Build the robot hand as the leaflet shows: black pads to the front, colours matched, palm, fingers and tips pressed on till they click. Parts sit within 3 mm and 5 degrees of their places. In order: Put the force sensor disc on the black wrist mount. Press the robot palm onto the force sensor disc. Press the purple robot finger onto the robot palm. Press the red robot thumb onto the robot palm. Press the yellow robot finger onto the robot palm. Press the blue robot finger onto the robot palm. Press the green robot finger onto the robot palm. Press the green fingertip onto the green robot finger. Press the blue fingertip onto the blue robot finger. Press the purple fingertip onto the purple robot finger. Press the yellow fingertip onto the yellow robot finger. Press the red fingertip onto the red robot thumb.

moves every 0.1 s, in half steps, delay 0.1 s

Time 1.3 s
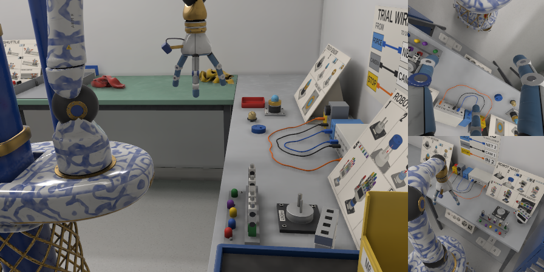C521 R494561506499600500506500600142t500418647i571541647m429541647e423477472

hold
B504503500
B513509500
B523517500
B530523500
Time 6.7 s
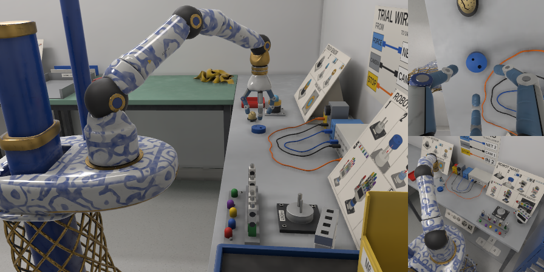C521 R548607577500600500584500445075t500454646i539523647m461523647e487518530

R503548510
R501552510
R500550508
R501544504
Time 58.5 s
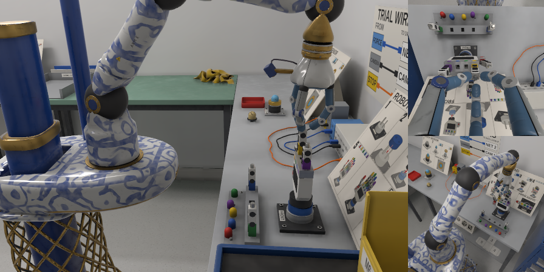C521 R555569441493600506560499580019t500482646i515509647m485509646e481494458

R452468513497500497500i501500500
R430486524495500497500
R429522534495500497500
R440558544497500497500
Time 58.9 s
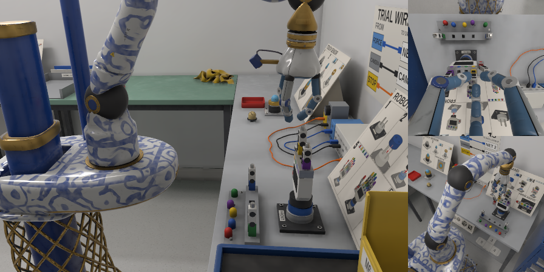C521 R546564443495600504560499580019t500482646i515509647m485509646e471487462

R451578547497498497500
R457582547497498497500
R461586546497500497500
R464584543497500497500
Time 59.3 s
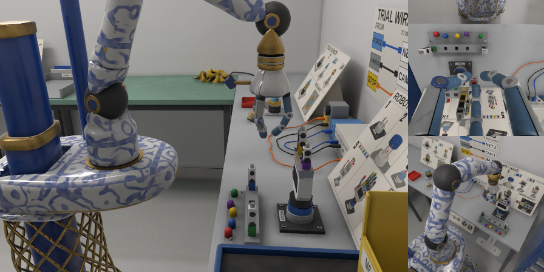C521 R536576452498600502560500580020t500482646i516509647m485509646e463483468

R472574533
R483558521499500498500
R493538510
R497520503
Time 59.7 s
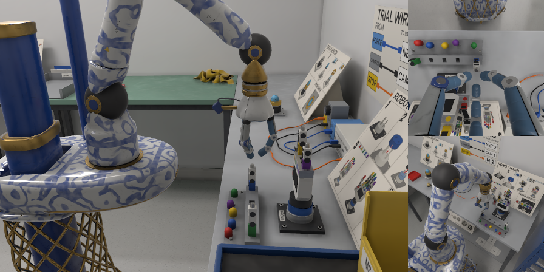C521 R529595460500600500560500580020t500482646i516509647m485509646e464483469

hold
R500502500
hold
hold
R499514498
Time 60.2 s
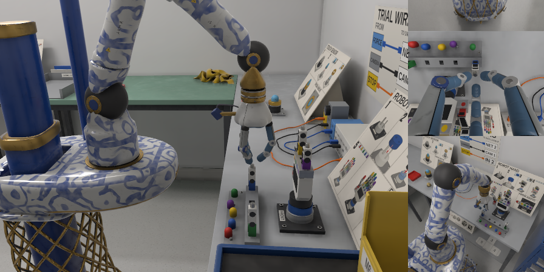C521 R528597460500600500560500580020t500482646i516509647m485509646e465483469

R499528498500502500500
R499528498
R499516498
R500506500
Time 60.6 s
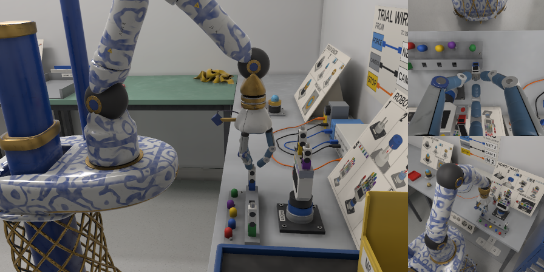C521 R528602460500600500561500580020t500482646i516509647m485509646e468485468

hold
hold
Rt500502500i497499500m502499500
Rt500505500i495498500m504498500
hold
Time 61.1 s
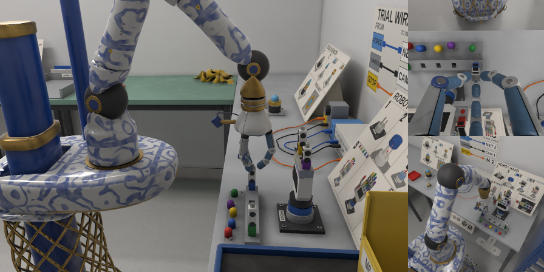C521 R528603460500600500561500580019t500482646i516509647m485509646e468485468

Rt500505500i495497500m504497500
Rt500499500i500499500m504497500
Rm504497500
Rm504498500
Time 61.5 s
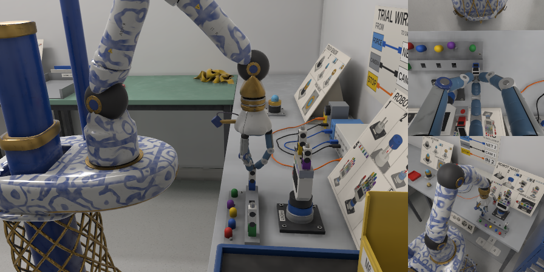C521 R528602460500600500561500580011t500486647i512507647m489506647e468485468

Rt500505499i494497498m503498498
R500498500t500508498i490495496m506497496
R500484500t500507497
R499470498t500507497i491494495m506497496
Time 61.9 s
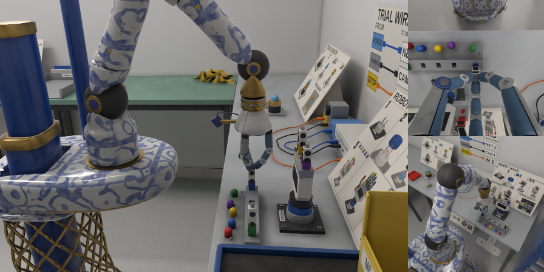C521 R528602460500600500561500580008t500487647i511507647m492504646e468485468

R499470498i490493494m507496496
R500482500t500508496i489492493m508495495
R501492502i488492493m509495495
Rt500509496i487491492
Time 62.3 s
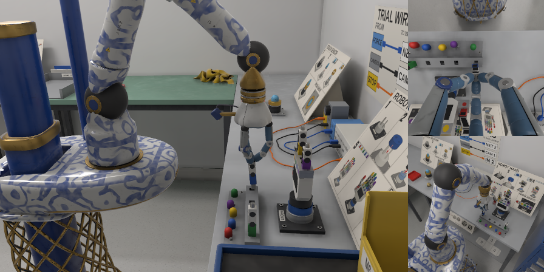C521 R528597460500600500561500580006t500488646i511507647m493504645e465483469

hold
hold
R502478493
R506456486501500502500
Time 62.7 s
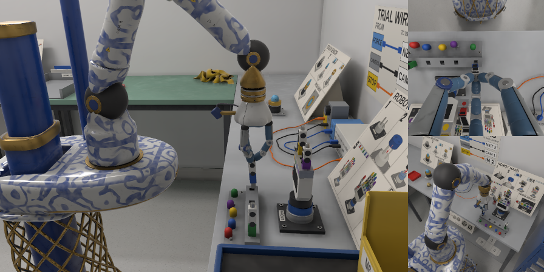C521 R528597460500600500561500580006t500488647i511507647m493504646e465483469

R516436469501502504500
R525428449t500510495m510494494
R532426437503502503500t500511494i485490490m512493492
R533430433503502503500t500512493i483490489m513492491
